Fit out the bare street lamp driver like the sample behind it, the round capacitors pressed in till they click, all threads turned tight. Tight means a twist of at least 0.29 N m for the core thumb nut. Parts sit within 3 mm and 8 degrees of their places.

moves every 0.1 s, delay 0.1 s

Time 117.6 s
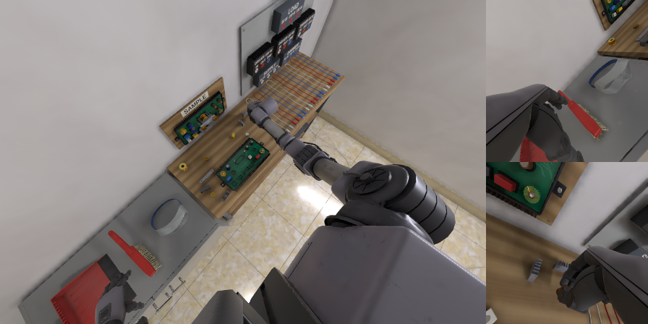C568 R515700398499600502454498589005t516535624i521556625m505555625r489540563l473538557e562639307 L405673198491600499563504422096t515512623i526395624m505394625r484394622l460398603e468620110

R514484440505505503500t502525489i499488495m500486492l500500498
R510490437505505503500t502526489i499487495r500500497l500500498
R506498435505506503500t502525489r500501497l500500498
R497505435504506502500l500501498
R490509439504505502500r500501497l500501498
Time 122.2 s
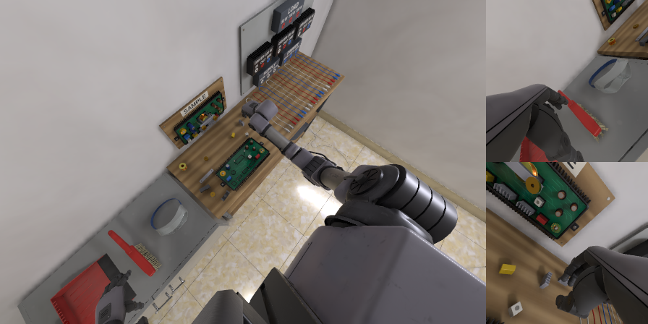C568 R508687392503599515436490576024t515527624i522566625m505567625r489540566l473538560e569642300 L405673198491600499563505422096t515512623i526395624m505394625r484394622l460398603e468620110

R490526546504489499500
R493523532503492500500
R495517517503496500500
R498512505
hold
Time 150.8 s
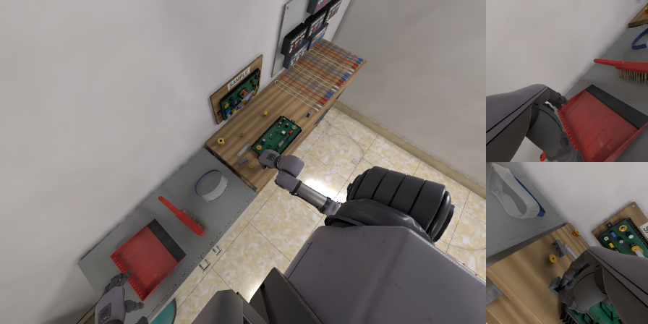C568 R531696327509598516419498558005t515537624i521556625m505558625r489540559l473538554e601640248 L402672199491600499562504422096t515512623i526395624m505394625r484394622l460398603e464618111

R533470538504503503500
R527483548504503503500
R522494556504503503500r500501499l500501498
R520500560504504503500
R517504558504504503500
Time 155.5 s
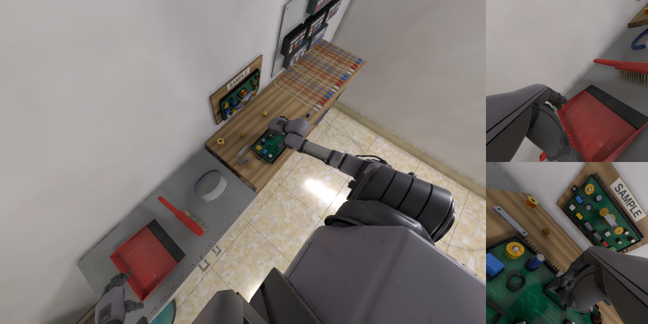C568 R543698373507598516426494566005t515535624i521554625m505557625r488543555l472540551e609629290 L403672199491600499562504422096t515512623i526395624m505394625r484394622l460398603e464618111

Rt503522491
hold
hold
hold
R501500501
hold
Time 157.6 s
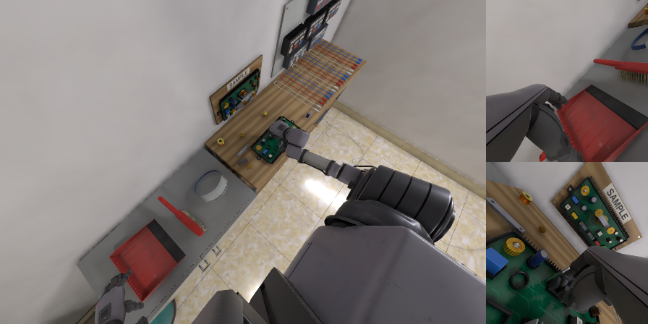C568 R544701372505596528431483570006t515535624i521554625m505557625r488543555l472540550e608633282 L403672199491600499562504422096t515512623i526395624m505394625r484394622l460398603e464618111

R498504503493500496500
R498506503493500496500
R499507502495500497500t503523491i499487495m500487494
R500505501t504527489i499486494m500486493
Rt505531487i499485494m500486493
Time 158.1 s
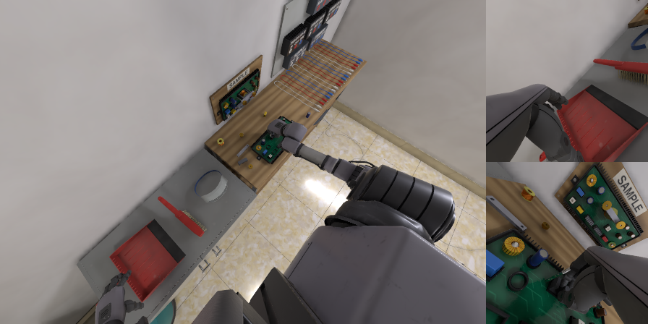C568 R543702373510598518430494571006t515534624i521553624m505556624r488543555l472540550e604633286 L403672199491600499562504422096t515512623i526395624m505394625r484394622l460398603e464618111

Rt505533485i499485493m500485492
hold
Rt503525490i499489495m500489494
R501502500t501509498i500496499m500496499
R501500500t500499500i500501500m500501500
R501499500
Ri500501500
R500499500t500499500i500501500m500500499
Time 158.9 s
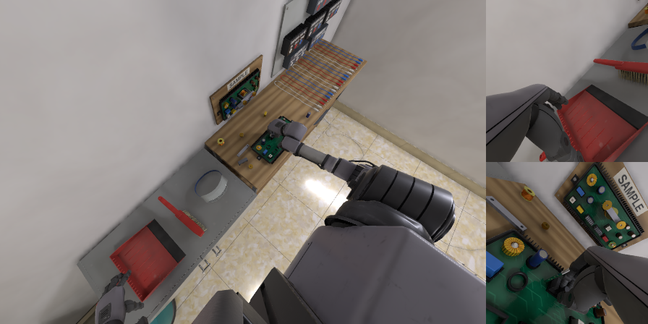C568 R544702373510598518430495571009t515532625i521554625m505558625r488543555l472540550e604633287 L402672199491600499562504422096t515512623i526395624m505394625r484394622l460398603e464618111

R499497500t500498500i500503500m500503500
R498493498500499500500t500494500i501510500m500508500r500499503l500499503
R494488493499498500500t500491499i501513500m500512500r500499505l500499504
R483483481498496501500t500490500i501514501m500512501r500499506l500499504
R469482470497493502500t500490500i501513501m500511501r500499505l500499505
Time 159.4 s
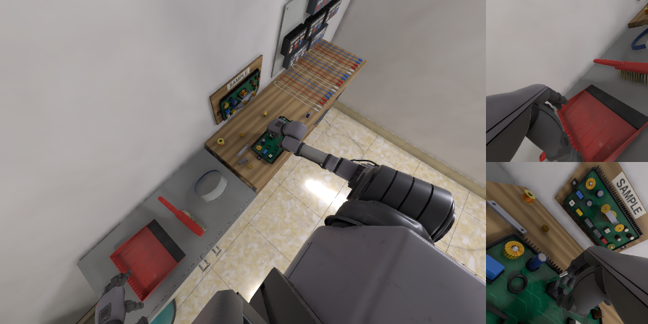C568 R542699372510598517429495571022t515527624i522563625m505565624r488542558l472539552e606632287 L403672199491600499562504422096t515512623i526395624m505394625r484394622l460398603e464618111

R456486470496492502500t500491500i501511500m500509500r500499505l500499505
R448491478496491502500t500495500i501507500m500506500r500499504
R442495487496491502500r500499503l500499503
R439498492495491502500
R437500497495491502500
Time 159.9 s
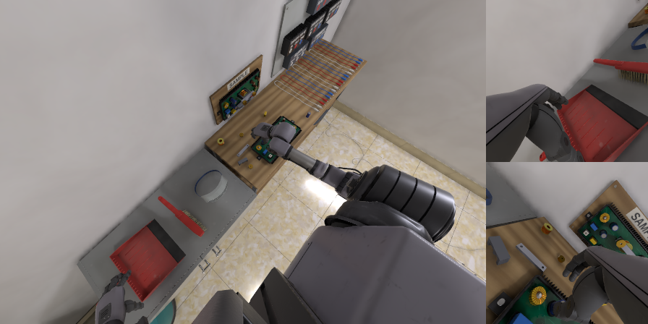C568 R520693360505599513420496560047t514516624i523578625m505578625r489540565l473538559e593641281 L402672199491600499562504422096t515512623i526395624m505394625r484394622l460398603e464619111

R437501501495491501500
R439503507496491501500
R440505512496491501500
R440506514496491501500
R443505514496492501500
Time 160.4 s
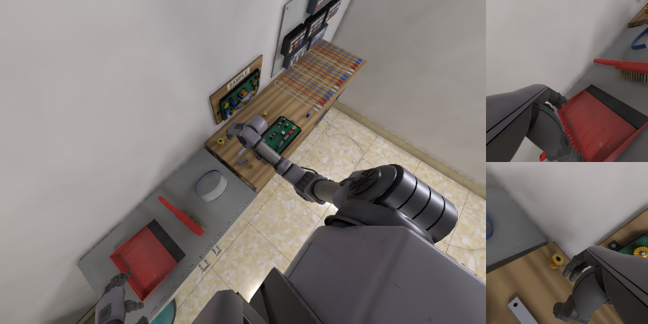C568 R487694361501600505411499546047t514516624i523578625m505578625r489540566l473537560e558647286 L403672199491600499562504422096t515512623i526395624m505394625r484394622l460398603e464619111

R459506509497494501500
R476508504498496501500
R492507500
hold
R500500500
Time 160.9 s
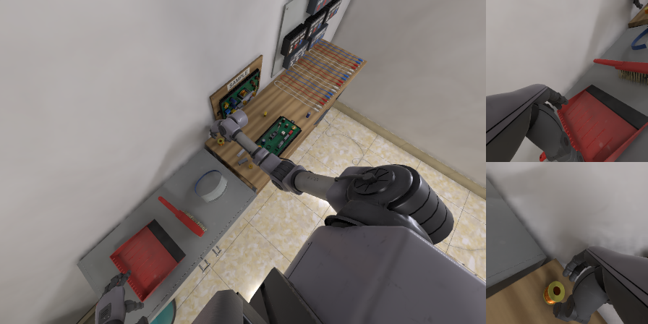C568 R468698365500600499407500537047t514516624i523578625m505578625r489540566l473537560e539642293 L402672199491600499562504422096t515512623i526395624m505394625r484394622l460398603e464618111

hold
R500501500t501503500i500498500m500498500
R500509499t501506500i500495500m500495500
R500516497
R499517496t500505500i500495500m500495500
R499513496t500504500i500495500m500495500
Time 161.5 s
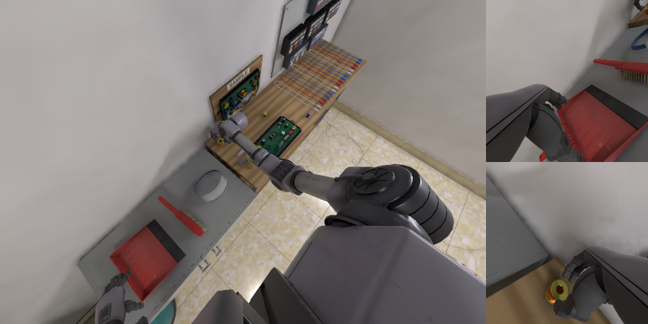C568 R468701365500600500407500538039t515520624i523574625m505574625r489540566l473537560e538642293 L402672199491600499562504422096t515512623i526395624m505394625r484394622l460398603e464618111

R499506498t500504500i500495500m500495500
Rt500504500i500495500m500495500
Ri500499500m500499500
Rt501511497i500495498m500496498r500500498l500500498
Rt501520495i499492498m500492497r500500497
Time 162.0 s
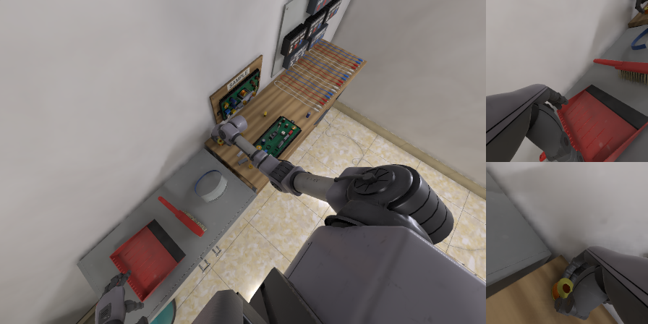C568 R468704364500600500407500538032t515523625i522570626m505570626r489540566l473537560e537642292 L402672199491600499562504422096t515512623i526395624m505394625r484394622l460398603e464618111

R500501500t502522493i499490497m500490496l500500497
Rt502521494i499489498m500489497r500500497
R500499500r500500497l500500498
R502493500l500500498
R504484500i499489497m500489496r500500497l500500498
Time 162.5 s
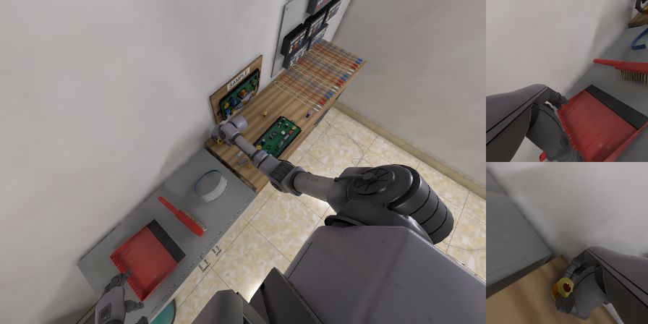C568 R468704364500600500407500538029t515525624i522569625m505569625r489540561l473537556e537642292 L402672199491600499562504422096t515512623i526395624m505394625r484394622l460398603e464618111

R510469497500501500500
R517456493r500501497l500501498
R526455492500501500500
R534461494500501500500
R545477499500502500500r500501499l500501498
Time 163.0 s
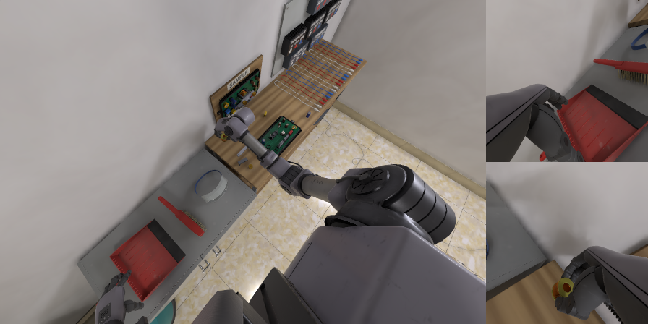C568 R477686361499600501408499539029t515525624i522569625m505569625r488541557l473538553e547645290 L402672199491600499562504422096t515512623i526395624m505394625r484394622l460398603e464618111

R556491504
R561499507499501500500
R562500509499501500500r500501499l500501499
R561500509
R561500508500502500500
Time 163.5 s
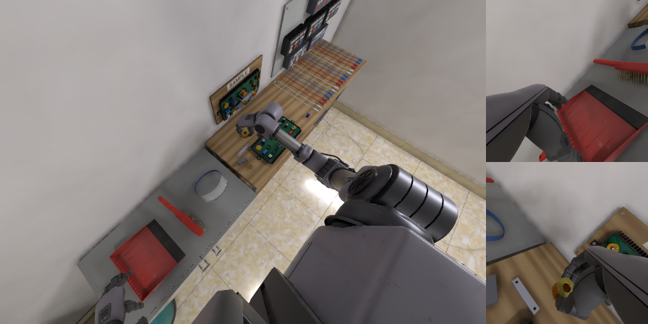C568 R506682363499600500409499541029t515525624i522569625m505569625r488542556l472539551e580641295 L402672199491600499562504422096t515512623i526395624m505394625r484394622l460398603e464618111

R561500508
R562500508500502500500
R561500508
R556503509500501500500
R537515515500501500500
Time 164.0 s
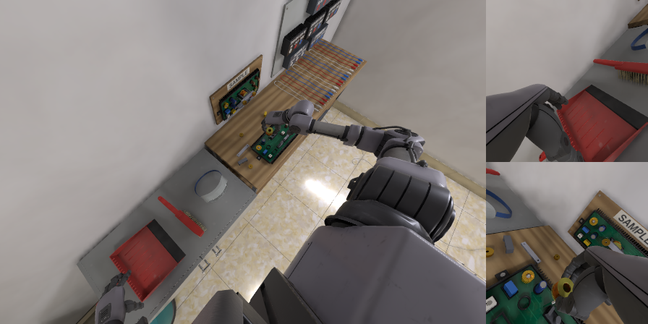C568 R538682367499600501410499544029t515525624i522569625m505569625r488543556l472540551e616609306 L403672199491600499562504422096t515512623i526395624m505394625r484394622l460398603e464618111

R516527518500502500500
R500529512
R496524508
R498513505
R499504502500500500500
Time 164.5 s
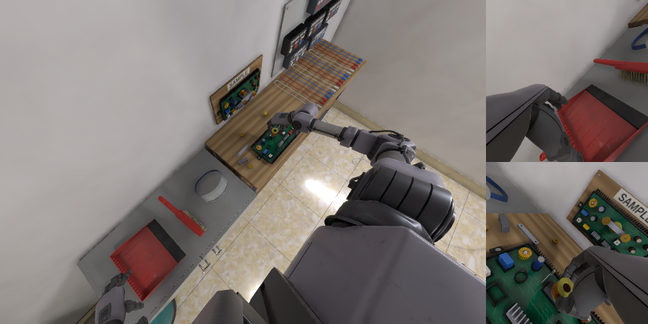C568 R545694374499600500411499546029t515525624i522569625m505569625r488543556l472540551e614614305 L403672199491600499562504422096t515512623i526395624m505394625r484394622l460398603e464618111

hold
hold
R500502500499500503500
R501504500497500505500
R502505500498500504500
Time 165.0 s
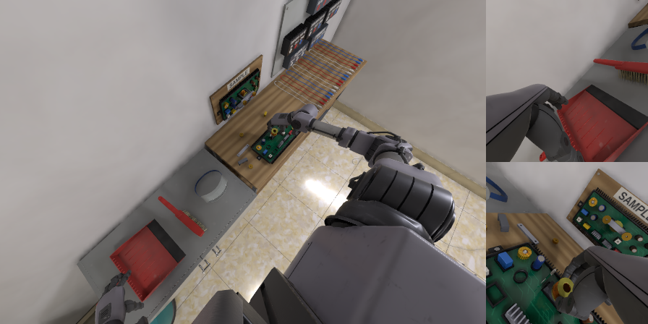C568 R544695373496600499411497546029t515525624i522569625m505569625r488543556l472540551e613615304 L402672199491600499562504422096t515512623i526395624m505394625r484394622l460398603e464618111

R501505500499500502500
R500507500
R499508500
R499507500
R500506500
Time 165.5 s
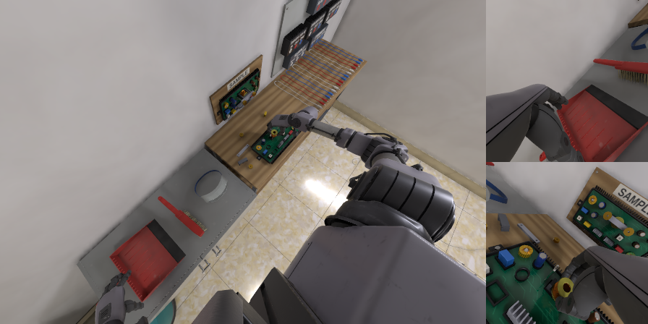C568 R545698374494600497411496546029t515525624i522569625m505569625r488543556l472540551e611617304 L402672199491600499562504422096t515512623i526395624m505394625r484394622l460398603e464618111

R500504500
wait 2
Rt501511498i500494499m500495499
R500500500t499500500i500499500m500499500
R501499500t500499500i500501500m500501500
R501499500
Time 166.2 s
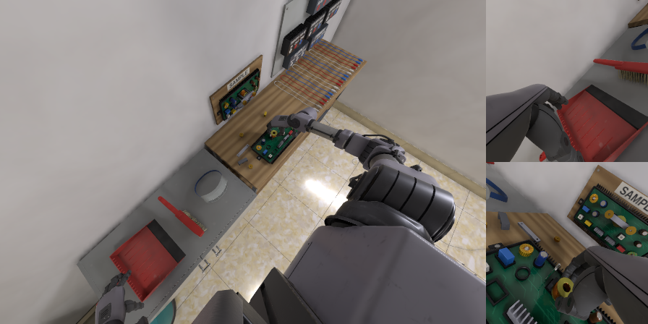C568 R544699374494600497411496546030t515524624i522569626m505569625r488543556l472540551e610619303 L402672199491600499562504422096t515512623i526395624m505394625r484394622l460398603e464618111

R500499500t500500499i500501500m500501500
R500498500i500501500m500501500
R500493500t500496500i500505500m500505500
R500489500t500495501m500505500r500498505l500499504
R500485500r500499505l501498505
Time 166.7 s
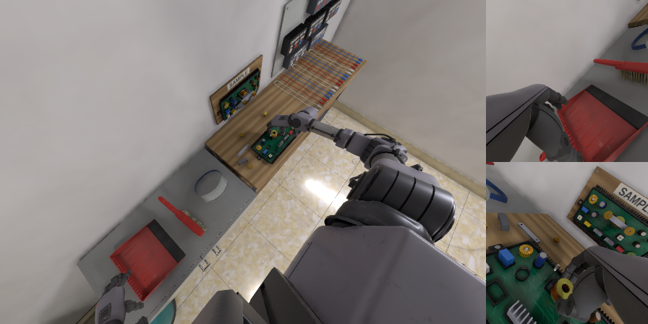C568 R545698374494600497411496546035t515522624i523572626m505572625r488543556l472540551e611617304 L402672199491600499562504422096t515512623i526395624m505394625r484394622l460398603e464618111

R500484500t500498500r500499505l501498506
R500489500r500499506l500499504
Rl500500503
Rr500499504l500500502
R500500500
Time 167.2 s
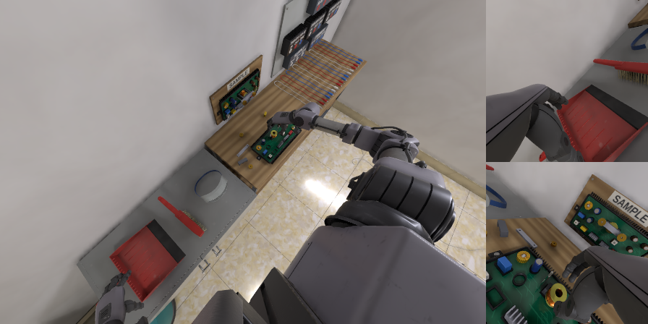C568 R544692374494600497411496546043t515518624i523575626m505576625r489540564l473538558e615611306 L402672199491600499562504422096t515512623i526395624m505394625r484394622l460398603e464618111

R499500499t500502500i500498500m500498500l500500501
R490501491500503500500t500505500i499495500m500495500
R479502481500508499500m500495500
R468503470500512498500t500504500i500496500m500495500
R460503463501515498500m500499500
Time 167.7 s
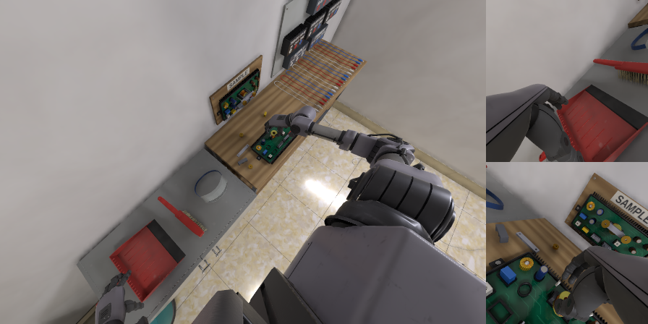C568 R539693368495600498415497552034t515522624i523571626m505571625r489540566l473538560e614616302 L403672199491600499562504422096t515512623i526395624m505394625r484394622l460398603e464618111

R455503460501517499500t501509499i500495499m500496499r500500499l500500499
R455503460501517498500t500501500i500499500m500499500r500500501l500499500
R456503462501517498500t500505499i500497499m500496499r500500499l500500499
R456503462501517498500t500497500i500502500m500501500r500500501l500500501
R457504461500517498500
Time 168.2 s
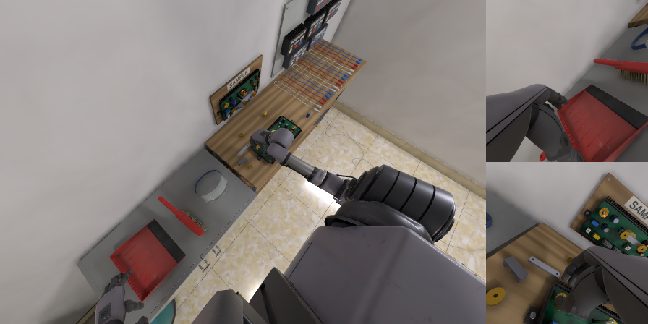C568 R516694348497600500434498575025t515527624i522567625m505567625r489540566l473537559e594642275 L402672199491600498562504422096t515512623i526395624m505394625r484394622l460398603e464619111

R459505463500515498500t500497501
R471506474500510498500
R483507485500506498500
R494505494500503499500
hold
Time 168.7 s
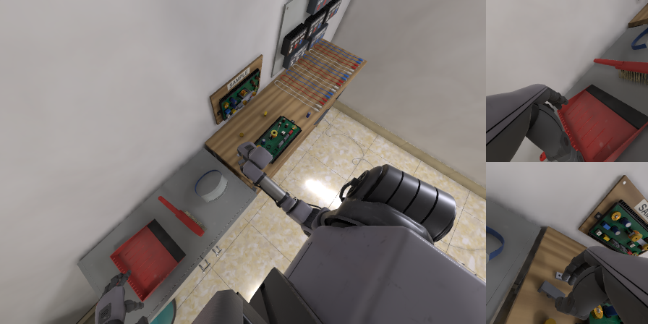C568 R501697335500600500451500587030t515524625i522569625m505569625r489540566l473538560e565651251 L403672199491600499562504422096t515512623i526395624m505394625r484394622l460398603e464619111

hold
hold
R498509499t500505500i500498501m500497501
R496517498t500506500i500496501m500496501
R496518498t500506500i500496500m500495500
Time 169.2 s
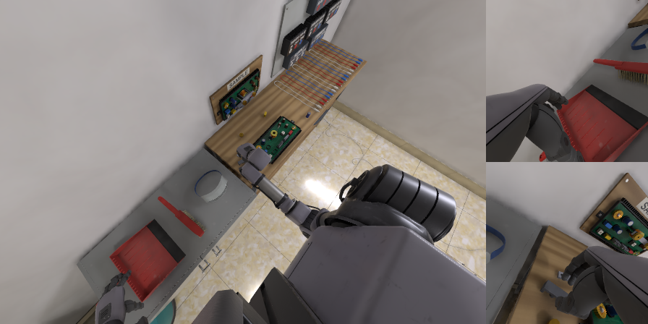C568 R500700334500600500451500587027t515526625i522569626m505568625r489540566l473538560e563651250 L403672199491600499562504422096t515512623i526395624m505394625r484394622l460398603e464618111

R498512499t500505500i499493500m500494500
R499507499t500505500i499493500m500494500
Rt500505500m500495500
Rt500501499i500498499m500499499
Rt501510497i500495498m500496498r500500499l500500499
Rt502518494i499492497m500493496r500500497l500500497
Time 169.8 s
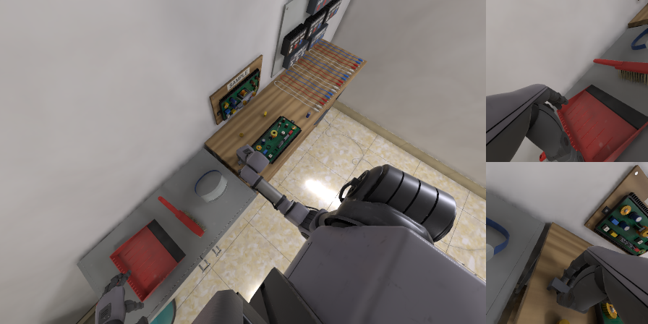C568 R499704334500600500451500587015t515531625i522561626m505561626r489540566l473538560e562651250 L402672199491600499562504422096t515512623i526395624m505394625r484394622l460398603e464618111

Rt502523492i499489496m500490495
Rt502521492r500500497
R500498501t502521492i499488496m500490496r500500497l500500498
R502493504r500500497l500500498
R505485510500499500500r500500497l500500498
